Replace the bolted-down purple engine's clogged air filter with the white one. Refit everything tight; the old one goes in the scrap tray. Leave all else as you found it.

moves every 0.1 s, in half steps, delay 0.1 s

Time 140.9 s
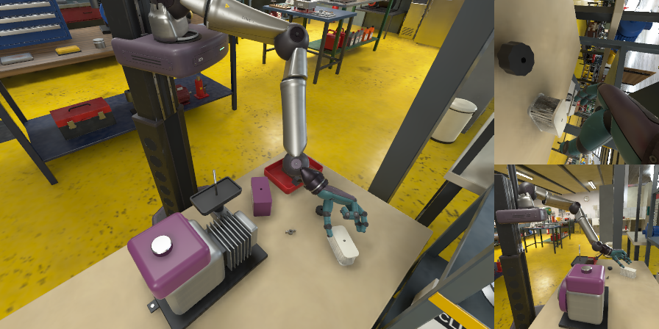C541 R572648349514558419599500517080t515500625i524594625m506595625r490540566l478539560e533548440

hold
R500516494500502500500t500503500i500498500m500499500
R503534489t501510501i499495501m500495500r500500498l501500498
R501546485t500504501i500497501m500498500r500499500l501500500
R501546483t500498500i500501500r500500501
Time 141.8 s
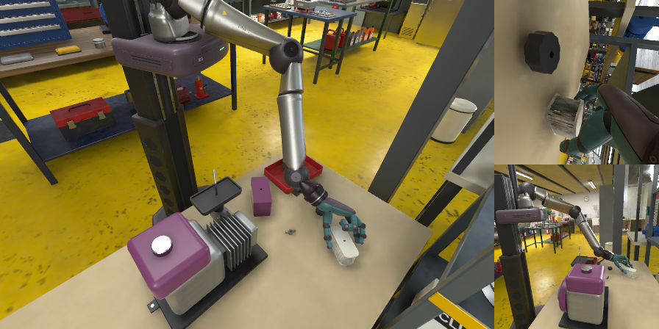C541 R573658345513557419599500516077t515501625i524593626m506592625r490540566l479539559e529557434

hold
hold
Rt500503500i500495500m500495500
hold
hold
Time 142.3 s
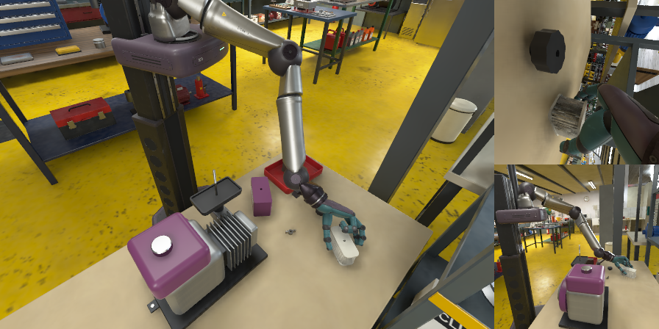C541 R573658345513557419599500516073t515502625i524591625m506590625r490540566l479539559e529557434

Rt500503500i500495500m501495500
Rt500503500i500495500m501495500
Rt500503500i500495500m500495500
Rt500503500i500495500m500495500
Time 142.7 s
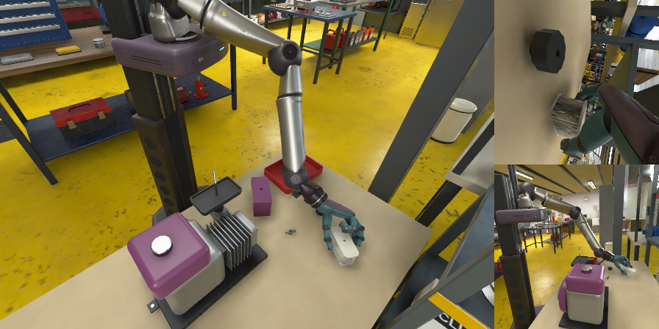C541 R573658345513557419599500516064t515505625i524585625m507584626r490540566l479539559e529557434

Rt500503500i500495500m500495500
Rt500503500i500495500m500495500
Rt500504500i500495500m500495500
Ri500495500m500495500
